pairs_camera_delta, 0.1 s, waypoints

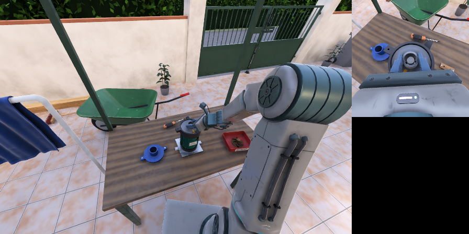R 87 42 749, -58 16 80, 63 -53 57, 40. Base. Head 7 42. Camera 750, 0 -74 -67

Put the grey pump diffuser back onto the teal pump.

position x=+0 y=+4 z=+3 rotation rx=-0.1 ry=-0.5 rz=-0.5 grip=-10 | base forward=+0 left=+0 turn_left=-0.1 | head pan=-0.1 tilt=+0.0
